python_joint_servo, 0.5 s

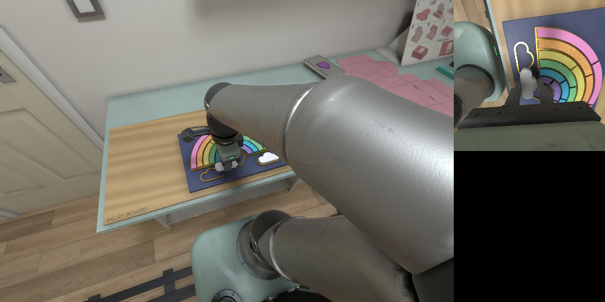R joints 1 -19 11 141 3 58 99, 273 48 871, 0 -2 -100, 100 -2 0, 33. Torso joints 333. Base. Head -17 55. Camera 1 129 1333, 55 -17 -82, -30 -96 0
arm.servo_j([0.014, -0.334, 0.186, 2.463, 0.054, 1.008, 1.726])
arm.gripper.move(0.033)
torso.move(0.333)
base.move(0.000, 0.000, 0.000)
head.move(-0.300, 0.963)

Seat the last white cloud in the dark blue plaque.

arm.servo_j([-0.039, -0.314, 0.290, 2.454, 0.104, 0.986, 1.820])
arm.gripper.move(0.023)
head.move(-0.302, 0.963)
